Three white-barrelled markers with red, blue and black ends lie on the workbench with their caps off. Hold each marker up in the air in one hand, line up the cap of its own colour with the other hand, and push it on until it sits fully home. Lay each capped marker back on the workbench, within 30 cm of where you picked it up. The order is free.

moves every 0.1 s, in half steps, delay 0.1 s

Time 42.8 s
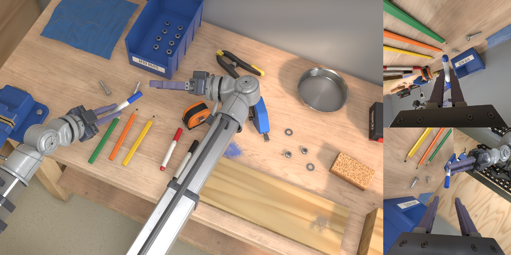C564 R489749403406525521468415459040e535733369 L463767390556555562440475576012e414733330

R519488505 L527520465481466497500
R509492507499500503500 L538520467483466496500
R504494505499500503500 L544520466481466495500
R504494505499500503500 L546522466481466495500
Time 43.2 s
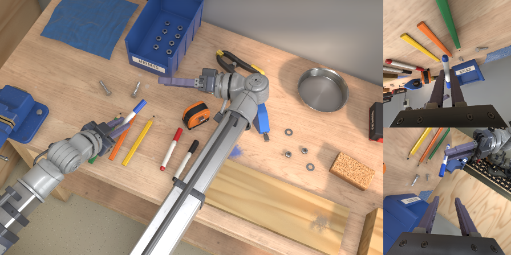C564 R492747405405523521470414459040e539733370 L470772383542562566423486562012e428733323

R506494504499500503500 L542524465481468495500
R509494505499500503500 L540524466481468495500
R507494506499500503500 L538524467481468497500
R506494504499500503500 L539528469478468498500
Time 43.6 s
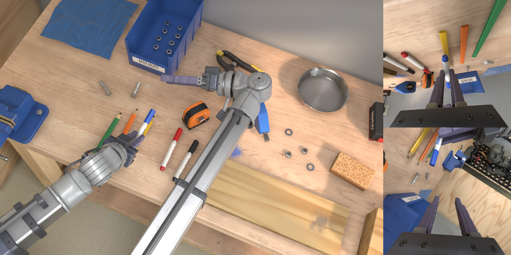C564 R494746406405521521472413460040e540733372 L480778375526572565409496540012e443733319

R505494502499500503500 L535534475474472500500
R503494503 L525538481471480503500
R502494504 L514536488470488506500
L506530493474494506500
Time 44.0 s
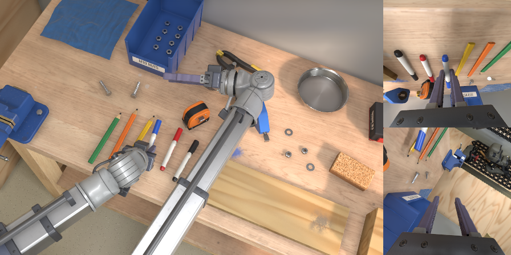C564 R495746407404520520473412461040e542733373 L485785372516583554404500529012e455733323

R501496502498500501500 L501518497483498505500
L499508498493500503514
hold
hold
